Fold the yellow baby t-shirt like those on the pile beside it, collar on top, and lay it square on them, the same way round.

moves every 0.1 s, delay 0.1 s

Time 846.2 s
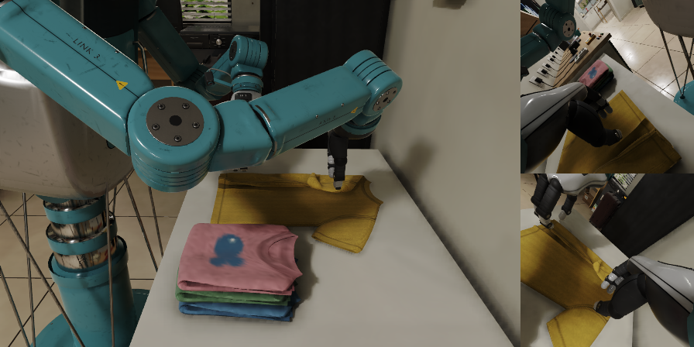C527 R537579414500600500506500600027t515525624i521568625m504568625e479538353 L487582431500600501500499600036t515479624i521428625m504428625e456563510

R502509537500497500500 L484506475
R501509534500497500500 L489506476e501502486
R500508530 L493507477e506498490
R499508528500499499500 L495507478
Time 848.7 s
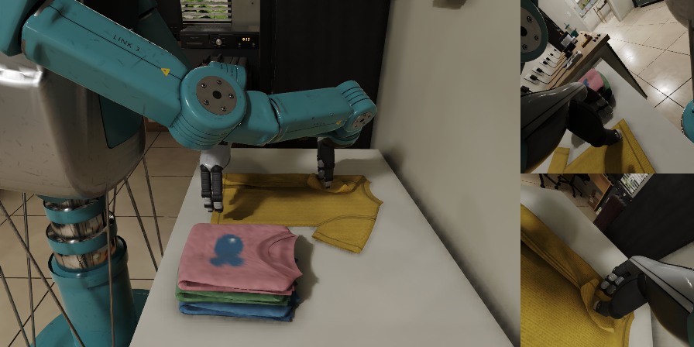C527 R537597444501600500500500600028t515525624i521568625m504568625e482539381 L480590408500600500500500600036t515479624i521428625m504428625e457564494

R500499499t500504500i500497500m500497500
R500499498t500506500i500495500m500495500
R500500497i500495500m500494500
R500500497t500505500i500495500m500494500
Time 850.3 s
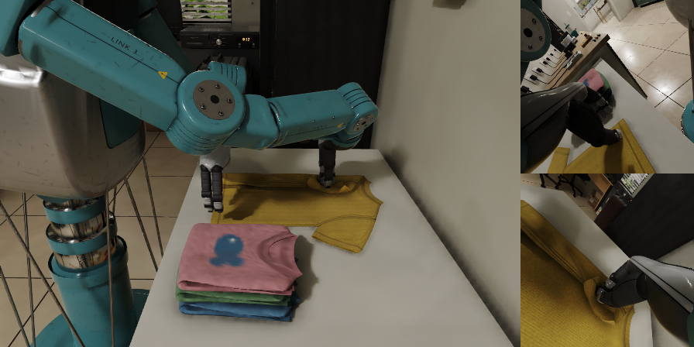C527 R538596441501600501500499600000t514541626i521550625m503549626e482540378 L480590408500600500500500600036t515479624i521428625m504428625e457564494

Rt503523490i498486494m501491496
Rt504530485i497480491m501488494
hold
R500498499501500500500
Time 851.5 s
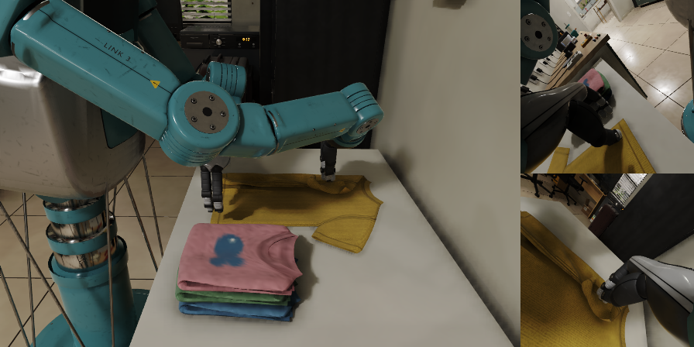C527 R538592437500599512501488599000t515546624i522550625m506545625e480542371 L480590408500600500500500600036t515479624i521428625m504428625e457564494

Rt500498501i499501500m499505501
R500500500
hold
Rt500503498i499495498m499503500
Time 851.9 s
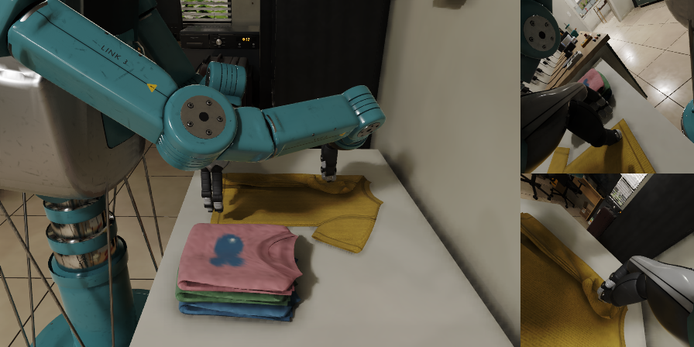C527 R537591437500599513501487599000t515544624i522553626m505547625e480542371 L480590408500600500500500600036t515479624i521428625m504428625e457564494

Rt500502498i499496498
R500499496t500500499i500498499m499504501
R500496490500502500500t500491500i500505500m499509501
R500495483499504500500t500483501i501509500m499516502e498501481
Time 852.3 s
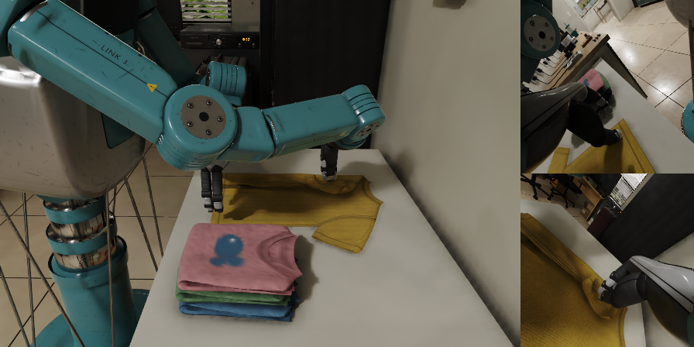C527 R537591435500599513501487599000t515544623i522553626m504549625e479543369 L480590408500600500500500600036t515479624i521428625m504428625e457564494

R500494478499504501500t500482501i501515501m499513501
R500494475499504501500i500512500m500512500
R500495473498505501500t500494500i499507500
R500497471498506501500
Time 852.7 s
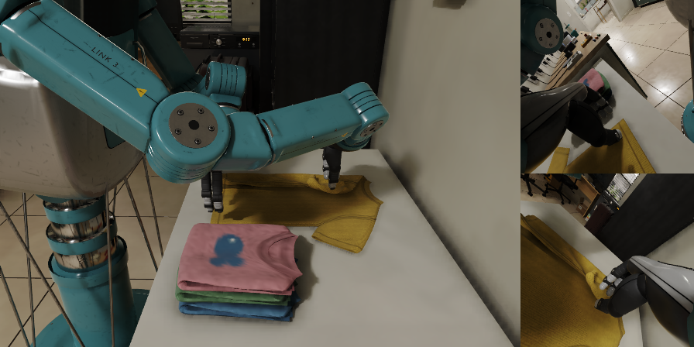C527 R537588426500599512507488599024t515527624i522567626m503565626e478543359 L480590408500600500500500600036t515479624i521428625m504428625e457564494

R500499469499507501500m501501500
R500501468499507500500i499500499
R499501468498507501500
R500500468498507501500t500501500
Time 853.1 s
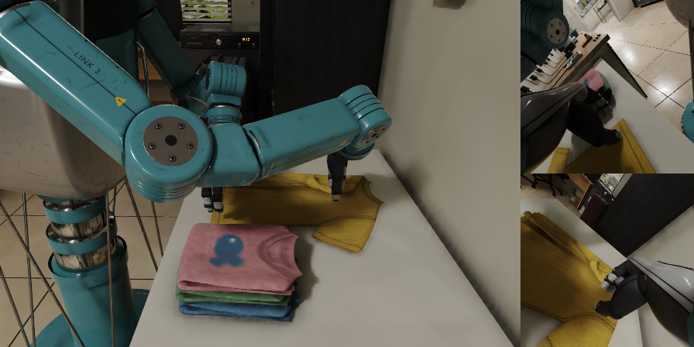C527 R537588412501600509518491598027t515526624i521567625m504568625e473544349 L480590408500600500500500600036t515479624i521428625m504428625e457564494

R500501469498507501500
R500503472499507501500
R500505475499507500500
R500508479498506500500
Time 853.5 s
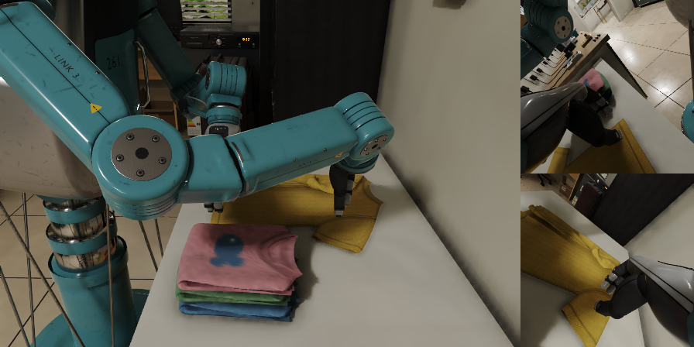C527 R537589399500600507528493596026t515527624i521568625m504568625e469545341 L480590408500600500500500600036t515479624i521428625m504428625e457564494

R501509483498505500500
R500508488499503501500
R500504494
hold
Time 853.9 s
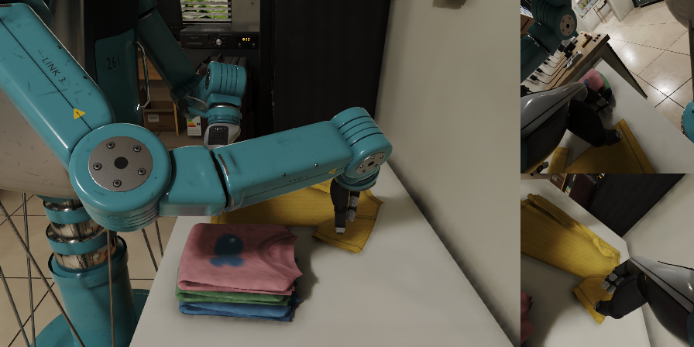C527 R537592393500600505534495594026t515527624i521568625m504568625e467545339 L480590408500600500500500600036t515479624i521428625m504428625e457564494

hold
hold
R500502501 L500503500
R500504501 L501506500
R500506501 L501509499
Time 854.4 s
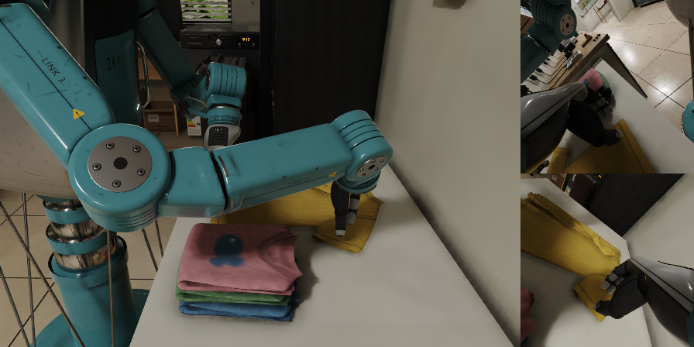C527 R537593393500600505534495594026t515527624i521568625m504568625e467545339 L480591408500600500500500600036t515479624i521428625m504428625e457564494

R500507501499500499500 L501510499500500499500
R500507501 L501511499
R500507501499500500500 L501511499
R500506501 L501509499
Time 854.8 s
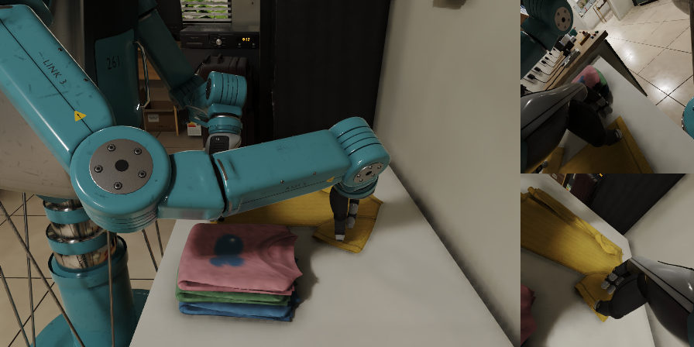C527 R537596393500600504534496594026t515527624i521568625m504568625e466546340 L481595407501600501500499600036t515479624i521428625m504428625e456565494

R501505501 L501507499
hold
R500501500
hold
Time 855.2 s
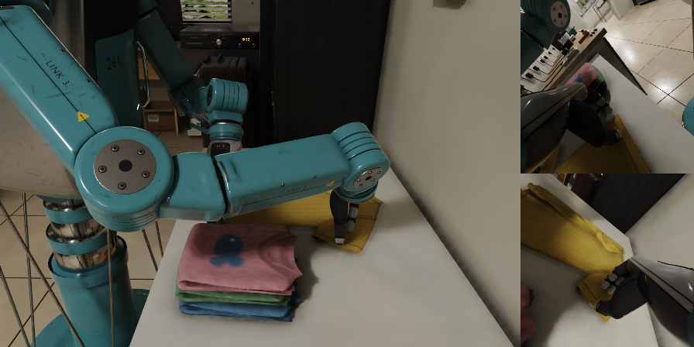C527 R537597393500600504534496594026t515527624i521568625m504568625e467546341 L481597407501600500500500600036t515479624i521428625m504428625e455565494

hold
R500501500 L500501500
R500502500 L500502500
R500504500 L500503501
R500504500 L500504501
R500504500 L500504500
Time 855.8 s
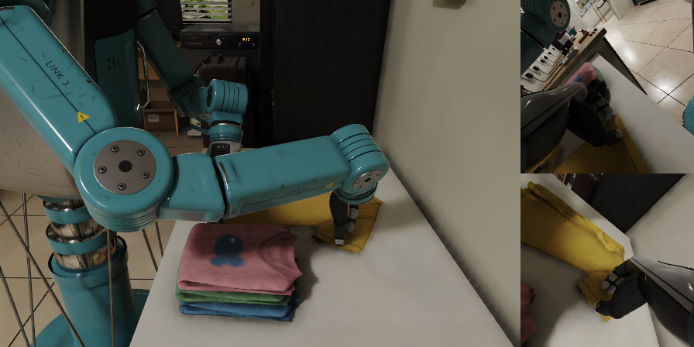C527 R537598393500600504534496594026t515527624i521568625m504568625e467547341 L481598407501600500500500600036t515479624i521428625m504428625e455566494

R500503500 L500503500
R500504500 L500503500
Rt500499501 L500504500
hold
hold
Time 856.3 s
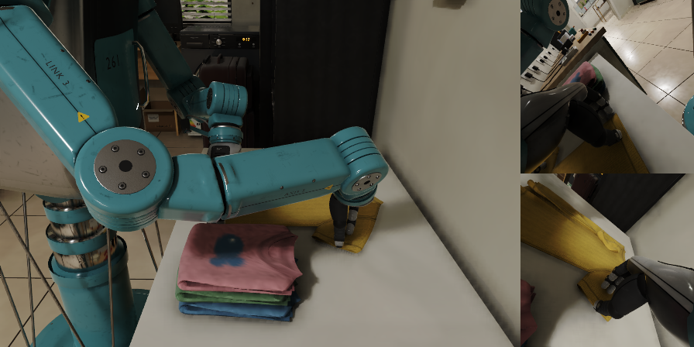C527 R538598393500600504534496594026t515527624i521568625m504568625e467547342 L481599407501600501500499600036t515479624i521428625m504428625e455565494

R499504500500500500500
hold
hold
R500504500t500503500i500499501m500497500 Lt500497500i500501500m500503500
R500504501t500506500i500496501m500495500 L501503501t500495500i500504500m500505500
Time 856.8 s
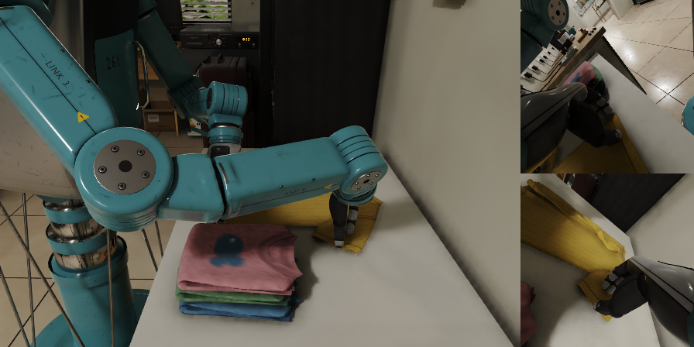C527 R538598393501600503534497594025t515527625i521568625m504567625e467547342 L481599407501600501500499600036t515479624i521428625m504428625e455566494

R500504502i500496500m500495500 L501503503m500505500
R501504503t500506500i500493500m500495500 L500503504t500495500i500504500m500505500
R501503504t500506500i500493500m500494500 L500503503t500496500i500504500m500505500
R500503504t500505500m500494500 L500503503t500496500m500505500
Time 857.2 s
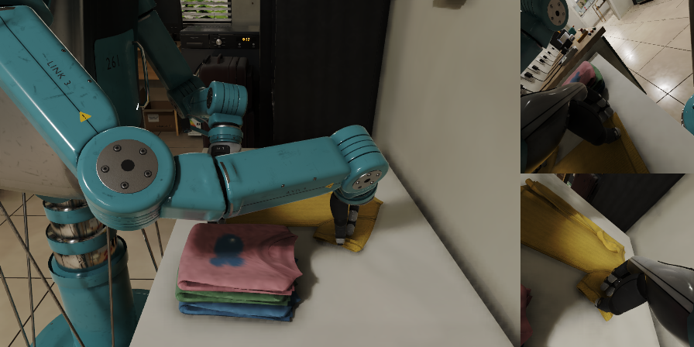C527 R538598394501600503534497594012t515533625i521561626m504561626e467547342 L481599408501600501500499600025t515474624i521433625m504434625e455566495

R500503503t500506500i500493500m500494500 L500503503t500496500i500504500m500505500
R501504503t500506500i500493500m500494500 L500503504t500496500i500504500m500505500
R501503503i500493499m500494499 L500503504t500496500m500505500
R500503503t500506500i500492499m500494500 L501503503i500504500m500505500
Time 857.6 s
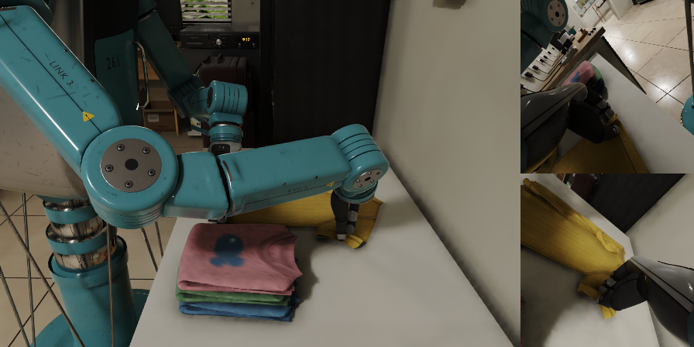C527 R538598396501600504534496594000t515539625i521554626m504553626e468547343 L481599409501600501500499600015t515469624i521437625m504440625e454566496

R500504503t500507500i500493498m500494500 L501503503t501497500i500504500m500505500
Rt500503499m500494500 L500503504t500497500i500504500m500505500
Rt501511496i499493498m500497498 L500503504t500497501i500504501m500505500
R500504500t503525491i498485494m501491495 Lt500498501i500504501m500506500
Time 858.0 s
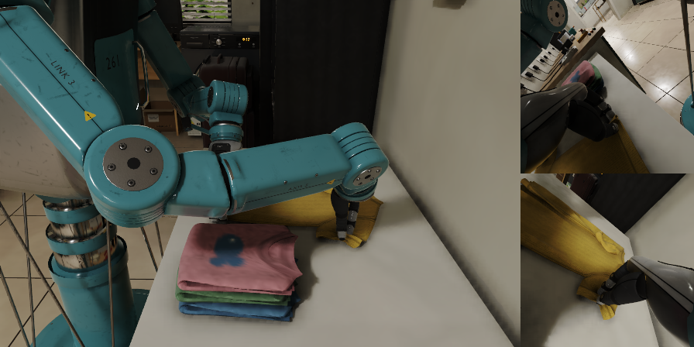C527 R539598396501600504534496594000t514538626i521551626m504550627e468547344 L481599411501600500500500600005t515464624i521442625m504446626e454566498

Rt504536486i497479491m501489494 L501504501t500498501i500505500m500506500
Rt505537484i498478489m501488493 Lt500495500i500508499m500506499
Rm502487493 L501504501t500494500i500508499m500505499
Rt505536484 Lt500498500i500507499
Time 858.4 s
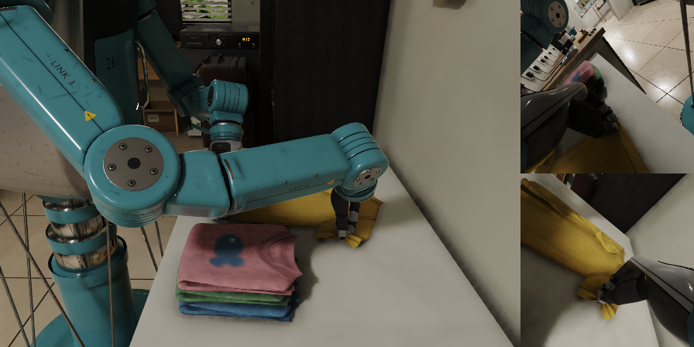C527 R539598396501600504534496594000t514541626i521547625m505551627e468547344 L481599411501600500500500600000t515463625i522447626m504450627e454566498

R500504500 L500504501t501492498m500505498
Lt502480493i498513495m501509496
Lt503470487i497518491m501512493
Lt504466485i497520490m502513493
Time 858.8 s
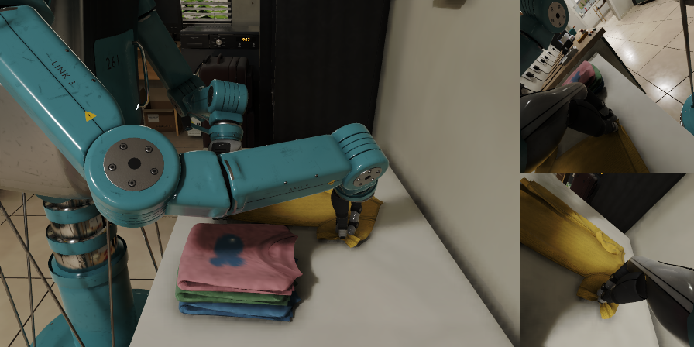C527 R539598397501600504534496594000t514542626i521548625m502549626e468547344 L481599411501600500500500600000t514463625i521450626m503451627e454566498

hold
L501503501
R500501500 L501502501
R499497500499499501500 L501500502
R499493500498498501500 L501498502500500501500
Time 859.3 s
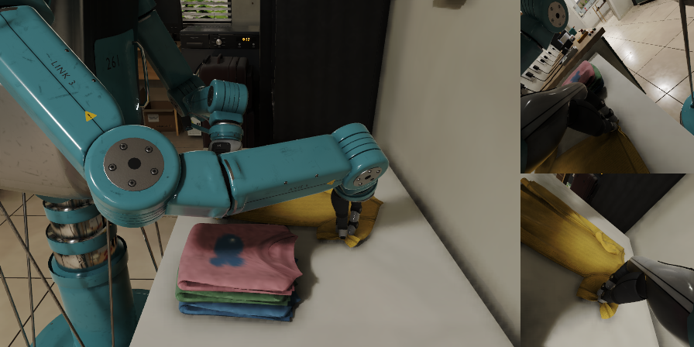C527 R539598397500600504534497594000t514542626i521548625m502549626e468547344 L481599411501600500500500600000t513461625i522452625m502451626e454566498

R500489501498498500500 L501495502
R500487502499497500500 L500494503498500500500
R500487504499497500500 L500494504497500500500
R500487506499497500500 L500494504497500500500
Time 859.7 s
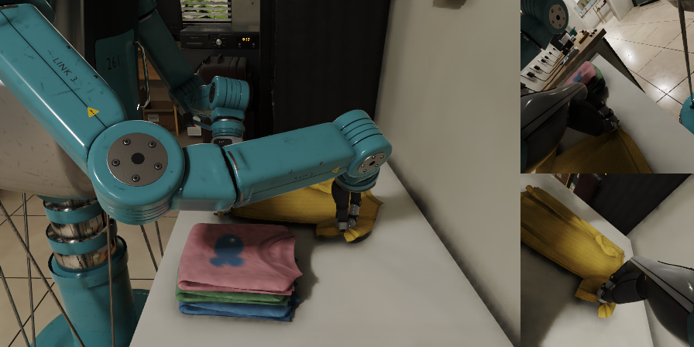C527 R538594397500600501530499595000t514542626i521548625m502549626e470545343 L481597412500600499500501600000t513461625i522452625m502451627e454566500

R500488507499497500500 L500494504497500500500
R500491507 L500494503497500500500
R500492506500498501500 L500495503497500501500
R500495504
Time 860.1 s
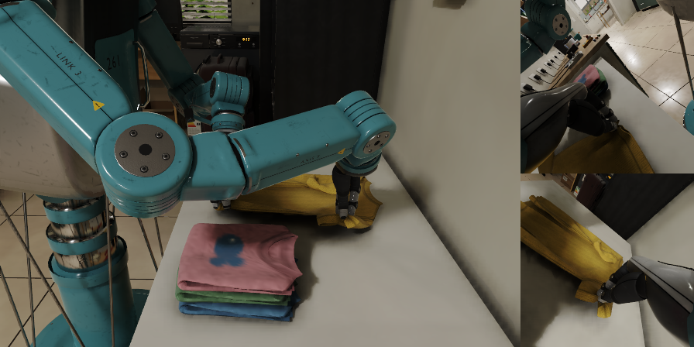C527 R538589400500600500527500596000t514542626i521548625m502549626e472543344 L481594413500600494500506600000t513461625i522452625m502451627e454566502

L500500501499500500500
L500500500
R500500500
hold
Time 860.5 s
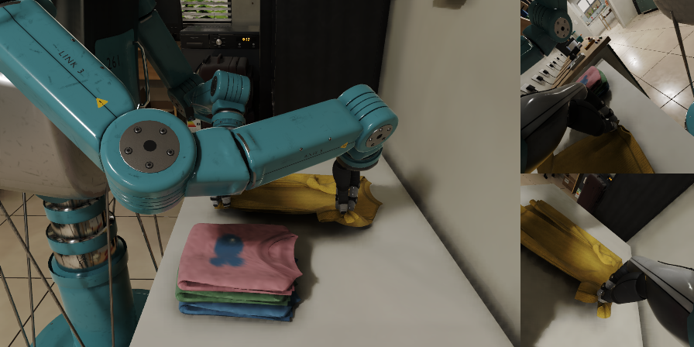C527 R538588401499600500526500597000t514542626i521548625m502549626e472543345 L481594414500600493500507600000t513461625i522452625m502451627e453566503

R500498503499499500500 L500499501
R500495507499497499500 L500498502498500500500
R500493510499496499500 L499498504497500500500
R500492511499496500500 L499498505497500500500
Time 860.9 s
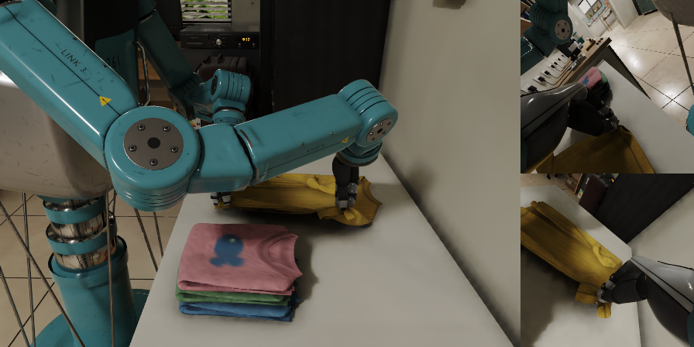C527 R538586403500600499523501597000t514542625i521548625m502549626e474542346 L481593414500600490500510600000t513461625i522452625m502451627e453566504

R500492513499495500500 L500498506497500500500
R499493515499494500500 L500497506497500500500
R500493517499494500500 L499497506496500500500
R500493519498494500500 L500498507496500500500
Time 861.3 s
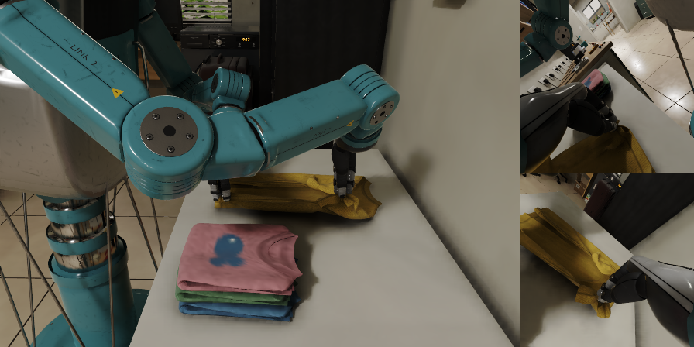C527 R538583409500600497515502599000t514542625i521548625m502549626e477540351 L481592417500599485500515599000t513461625i522452625m502451627e451566508

R500493520498494500500 L500499508496500500500
R500495522498493500500 L500499509496500500500
R499498522498493500500 L500500508495500500500
R499501522497493499500 L500501509494500500500
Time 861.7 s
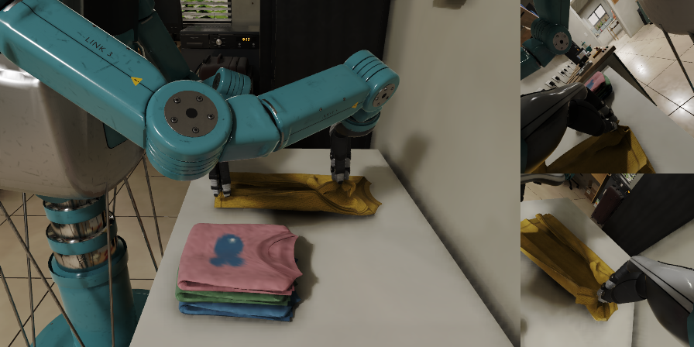C527 R538581418500600494505506600000t514543625i521548625m502549626e481538358 L481591420500598479500521598000t513461625i522452625m502451627e448566513

R500503521497492498500 L499502509494500500500
R500505520497492498500 L500502510494500500500
R500507519498493498500 L500503509494500500500
R499508518498494498500 L500504508495500500500
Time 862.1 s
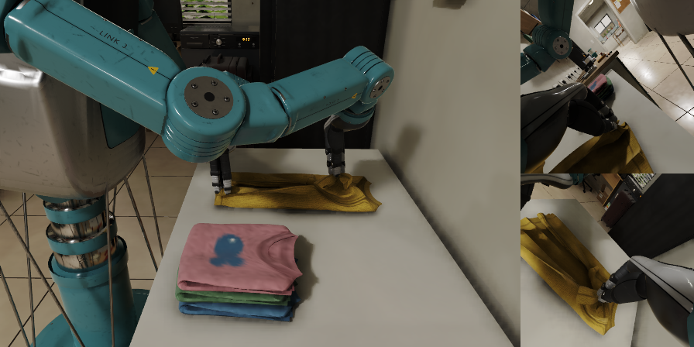C527 R538583427504599490494510599000t513543625i521548625m502549626e484536367 L481592424500595470500530595000t513461625i522452625m502451627e444566519

R499510517497495498500 L501504508496500500500
R500510515497495498500 L500504507496500500500
R500511513498495498500 L500505506496500500500
R500511511498495498500 L500505505496500500500
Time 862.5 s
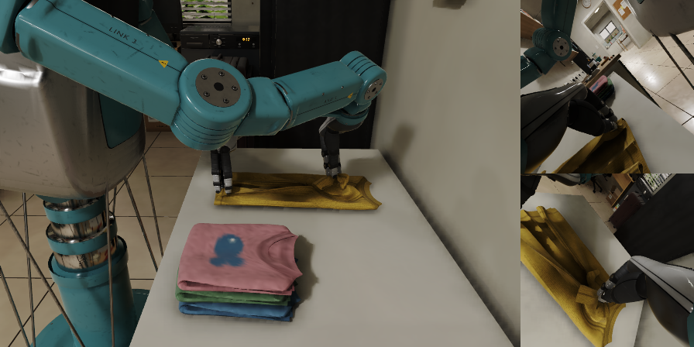C527 R538587434508599487486514598000t513543625i521548625m502549626e485535375 L481594427500593464500536593000t513461625i522452625m502451627e441566522

R499511509498496499500 L500504505496500500500
R499510508498496499500 L500504505496500500500
R500510506498497499500 L500503503497500500500
R500509504499497499500 L499503502498500500500
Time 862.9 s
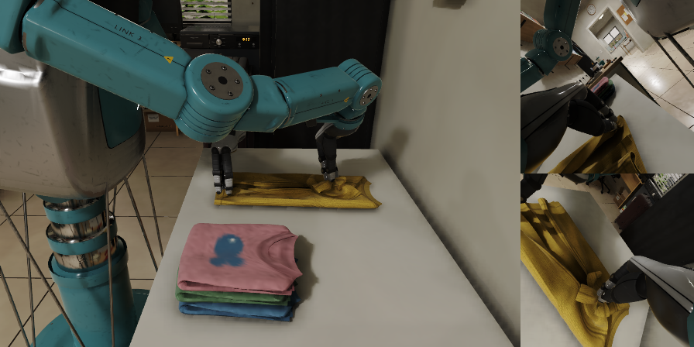C527 R538592437510598484481517597000t513543625i521548625m502549626e485534380 L481595428500591459500541591000t513461625i522452625m502451627e439565524

R500506503499498499500
R500503501 L500501501499500500500
hold
hold
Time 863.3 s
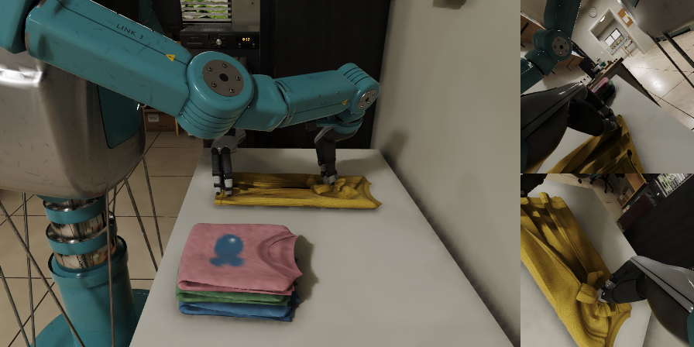C527 R538593437511598484479518596000t513543625i521548625m502549626e485534382 L481596429500591458500542591000t513461625i522452625m501451627e438565525

hold
Rt505532486
Rt504524490i498488495m503493496 L500499500501500500500t505476490i498511495m503508495
R499499500501500500500t502501498i500505500m502508499 L500499501t503495496i499496499m502494498
Rt501482500i501520501m501517500 L500499502501500500500t502511499i500484501m502485499
R500499500t502481499i501524500m501517499 L500499502502500500500t502516500i500481501m501482499
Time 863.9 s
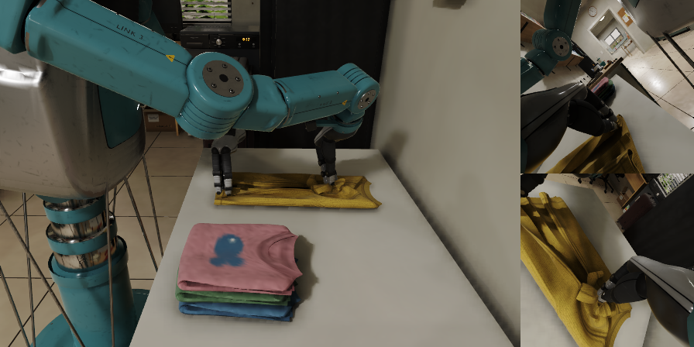C527 R538593437511598484480518596000t513543625i521550626m503554626e484535381 L481595429500591459500541591000t513461624i521448625m503447626e439565525

Rt501478499i500521499m501514499 L500499503t502518501i500481500m502483500
R500499501t501488499i499511499m501510499 L500499504502500500500t500509501i500491500m501492500
R500499502500501500500t500495500i499503500m501505500 L500499504503499500500t500502500
R500499504 L500499504504500500500i500501500
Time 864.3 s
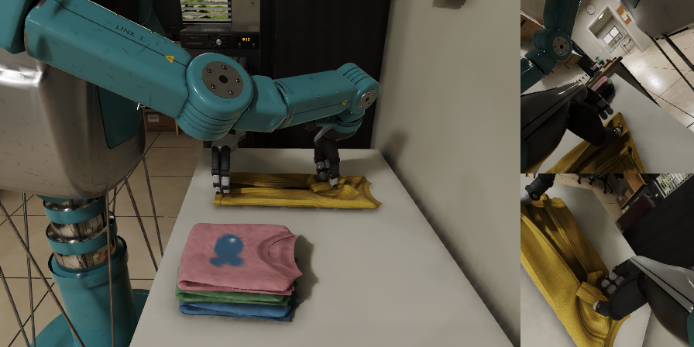C527 R538593438511598485480517596035t515522624i521573625m504571625e485535381 L481595431500592462500538592032t515477625i521430625m505430625e439565526

R500499506501502500500 L500499506504500500500
R500499508 L500498507505500500500
R500500510500502500500e502495504 L500498507505500500500
R500500512500503500500e502494505 L500498507505500501500
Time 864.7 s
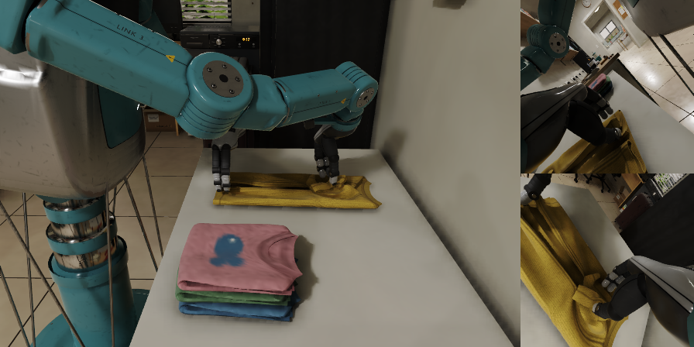C527 R538593441510598485482517597036t515521624i521572626m504572625e485534383 L481594433500595468500532595031t515476624i521430625m505430625e440564527

R500501513501503500500e500495506 L500498507504500501500
R500501515502503499500e501496507 L500498508504500500500
R500501516502503499500e501495508 L500497509504500500500
R500500517502503499500e501494509 L500495509504498500500
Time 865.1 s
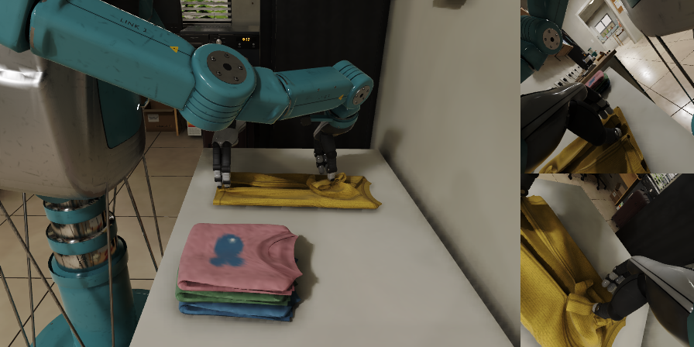C527 R538593447510598486487515598036t515521624i521572626m504572625e486532386 L481594437500597474500526597031t515476624i521431625m505430625e442562529

R500499517503504500500e501494508 L499493509504496501500
R499498514503504500500e501496504 L498492510504496501500
R499496511503503499500e501498500 L499491511504496501500
R498493506503503499500e502499491 L499490511503493501500
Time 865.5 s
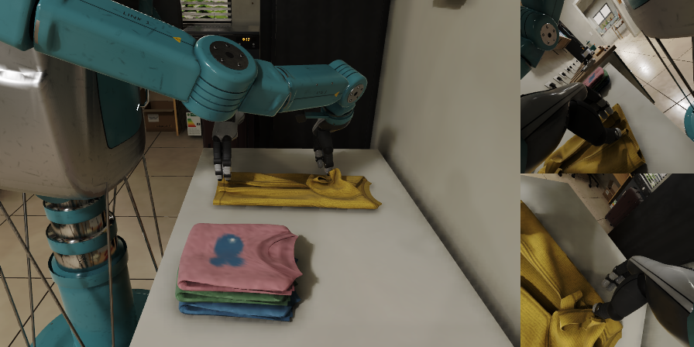C527 R538592453510599489492512599036t515521624i521572626m504572625e486530388 L481591441500598480495520598031t515476624i521431625m505430625e441561532

R496490501503504500500e503500484 L497490512503491502500
R494487499503503500500e503501479 L496489512503491502500
R493484499503503500500e503500480 L497489512502491502500
R492483499503503500500 L497491511502492501500
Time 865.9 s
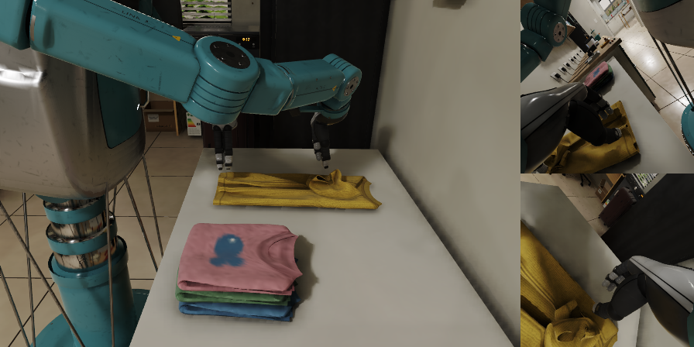C527 R536587454511599493497507600036t515521624i521572626m504572625e487530381 L479586447500599484482516597031t515476624i521431625m504430625e438559536

R493484500502502500500 L498492509502494501500
R495490500501501500500 L498495505501496501500
hold
hold
